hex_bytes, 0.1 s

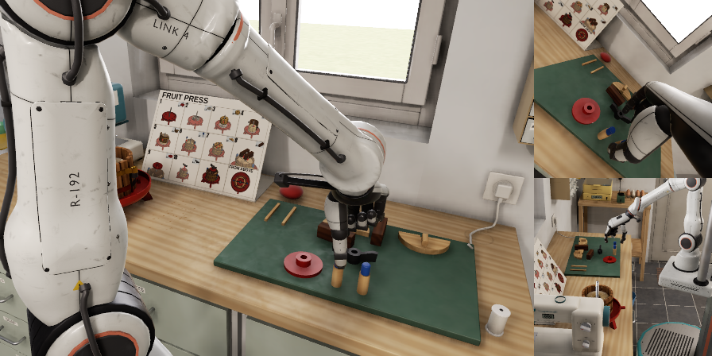R 169 464 684, 9 99 4, 26 -6 96, 52, tips 21 17 176, 22 119 178, 8 62 105, -14 57 94, -31 55 85. Base. Camera 582, 1 42 91, 100 -3 0

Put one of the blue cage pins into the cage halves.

8027F9825800800800B6A80082F7FF8007C27FE800800800800800800800800800800800800
